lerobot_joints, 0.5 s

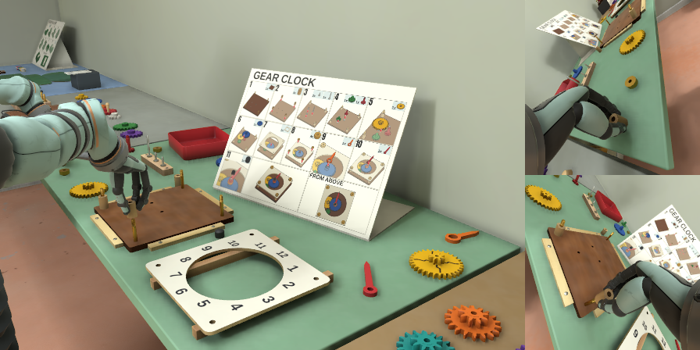R joints 30 79 -41 133 64 -60 57, 398 -239 85, 0 1 -100, 89 46 1, 11, tips 14 23 105, 18 48 106, 3 45 104. L joints 5 68 -15 113 94 -59 -10, 394 325 21, 0 0 -100, -67 74 0, 12, tips 14 -26 105, 18 -50 106, 3 -50 105. Torso joints 265. Base. Camera 132 -1080 461, 51 78 -36, 83 -55 -2
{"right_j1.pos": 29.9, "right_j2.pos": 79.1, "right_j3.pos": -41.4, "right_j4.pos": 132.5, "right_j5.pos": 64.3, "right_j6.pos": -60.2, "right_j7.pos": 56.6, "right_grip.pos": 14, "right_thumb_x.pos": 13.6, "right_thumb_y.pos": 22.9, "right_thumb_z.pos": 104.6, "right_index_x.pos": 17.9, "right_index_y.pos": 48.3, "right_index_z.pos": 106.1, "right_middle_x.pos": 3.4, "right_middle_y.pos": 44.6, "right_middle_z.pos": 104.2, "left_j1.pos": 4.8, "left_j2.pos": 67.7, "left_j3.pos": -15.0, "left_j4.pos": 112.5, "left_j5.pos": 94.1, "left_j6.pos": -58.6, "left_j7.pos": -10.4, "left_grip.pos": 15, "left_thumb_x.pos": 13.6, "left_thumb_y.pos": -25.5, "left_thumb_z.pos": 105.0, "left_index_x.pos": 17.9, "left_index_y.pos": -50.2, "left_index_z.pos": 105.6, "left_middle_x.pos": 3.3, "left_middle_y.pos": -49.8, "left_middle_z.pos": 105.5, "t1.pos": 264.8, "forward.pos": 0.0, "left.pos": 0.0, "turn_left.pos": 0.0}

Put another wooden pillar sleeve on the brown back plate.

{"right_j1.pos": 27.3, "right_j2.pos": 78.4, "right_j3.pos": -41.2, "right_j4.pos": 130.1, "right_j5.pos": 63.2, "right_j6.pos": -54.3, "right_j7.pos": 53.5, "right_grip.pos": 0, "right_thumb_x.pos": 14.8, "right_thumb_y.pos": 30.2, "right_thumb_z.pos": 102.8, "right_index_x.pos": 17.4, "right_index_y.pos": 41.7, "right_index_z.pos": 103.8, "right_middle_x.pos": 3.6, "right_middle_y.pos": 45.0, "right_middle_z.pos": 104.5, "left_j1.pos": 4.8, "left_j2.pos": 67.7, "left_j3.pos": -15.0, "left_j4.pos": 112.5, "left_j5.pos": 94.1, "left_j6.pos": -58.6, "left_j7.pos": -10.5, "left_grip.pos": 0, "left_thumb_x.pos": 15.0, "left_thumb_y.pos": -32.7, "left_thumb_z.pos": 103.4, "left_index_x.pos": 17.4, "left_index_y.pos": -44.7, "left_index_z.pos": 103.8, "left_middle_x.pos": 3.4, "left_middle_y.pos": -48.4, "left_middle_z.pos": 105.0, "t1.pos": 264.8, "forward.pos": 0.1, "left.pos": 0.0, "turn_left.pos": 0.0}
